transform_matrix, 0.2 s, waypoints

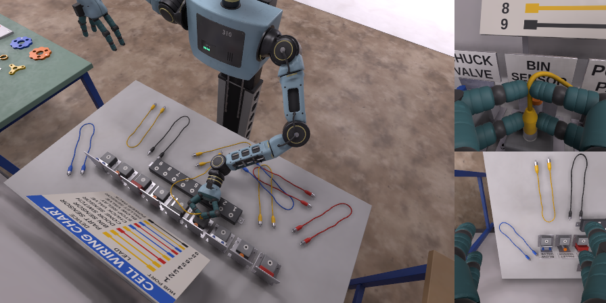R 353 -318 421, 0 0 -100, 0 100 0, 112, tips 19 -66 131, 19 66 131, -19 66 131, -19 -66 131. L 606 243 71, 97 20 -14, 20 -98 -2, 0, tips 19 6 108, 19 -9 108, -19 -12 108, -19 12 108. Base. Camera 807 419 930, -49 -24 -84, -52 85 6
right matrix: -1.000 0.000 -0.001 0.353 0.000 1.000 0.002 -0.318 0.001 0.002 -1.000 0.421; gripper: 0.112; thumb: 0.019 -0.066 0.131; index: 0.019 0.066 0.131; middle: -0.019 0.066 0.131; ring: -0.019 -0.066 0.131
left matrix: 0.143 0.204 0.968 0.606 0.010 -0.979 0.205 0.243 0.990 -0.020 -0.142 0.071; gripper: 0.000; thumb: 0.019 0.006 0.108; index: 0.019 -0.009 0.108; middle: -0.019 -0.012 0.108; ring: -0.019 0.012 0.108
base: 0.000 0.000 0.000

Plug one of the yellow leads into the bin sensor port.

right matrix: -1.000 0.000 -0.002 0.353 0.000 1.000 0.001 -0.318 0.002 0.001 -1.000 0.421
left matrix: 0.144 0.203 0.969 0.606 0.009 -0.979 0.204 0.243 0.990 -0.020 -0.143 0.071; thumb: 0.019 0.011 0.108; index: 0.019 -0.007 0.105; middle: -0.019 -0.010 0.106; ring: -0.019 0.010 0.105
